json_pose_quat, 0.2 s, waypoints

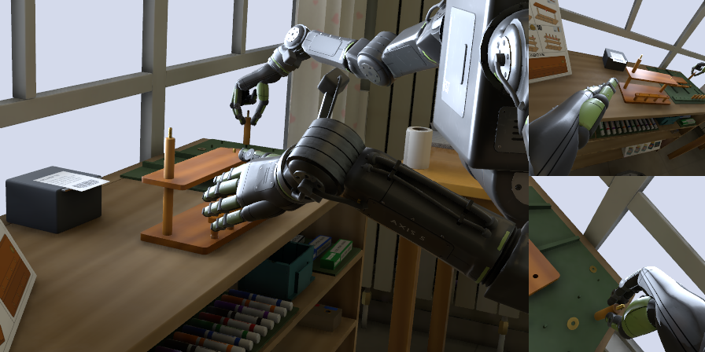R 415 -748 75, 5 -1 -100, 99 -9 6, 9, tips 16 33 124, 23 57 125, 6 57 125, -10 40 62, -21 39 56. L 335 200 159, -34 -75 -57, -93 37 7, 28, tips 56 -104 74, 26 -141 100, 4 -153 102, -18 -145 97, -40 -123 85. Base. Camera 372 1247 469, 0 -97 -26, -100 -1 6
{"right": {"position": [0.415, -0.748, 0.075], "rotation": [0.021, 0.737, 0.675, 0.018], "gripper": 0.009, "thumb": [0.016, 0.033, 0.124], "index": [0.023, 0.057, 0.125], "middle": [0.006, 0.057, 0.125], "ring": [-0.010, 0.040, 0.062], "little": [-0.021, 0.039, 0.056]}, "left": {"position": [0.335, 0.200, 0.159], "rotation": [0.399, 0.510, -0.725, 0.234], "gripper": 0.028, "thumb": [0.056, -0.104, 0.074], "index": [0.026, -0.141, 0.100], "middle": [0.004, -0.153, 0.102], "ring": [-0.018, -0.145, 0.097], "little": [-0.040, -0.123, 0.085]}, "base": [0.000, 0.000, 0.000]}

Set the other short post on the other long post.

{"right": {"position": [0.414, -0.743, 0.088], "rotation": [0.020, 0.736, 0.677, 0.018], "gripper": 0.000, "thumb": [0.016, 0.041, 0.122], "index": [0.023, 0.054, 0.124], "middle": [0.006, 0.052, 0.124], "ring": [-0.010, 0.040, 0.059], "little": [-0.021, 0.040, 0.055]}, "left": {"rotation": [0.400, 0.510, -0.725, 0.234], "thumb": [0.056, -0.104, 0.075], "index": [0.027, -0.144, 0.096], "middle": [0.004, -0.152, 0.103], "little": [-0.040, -0.124, 0.084]}}
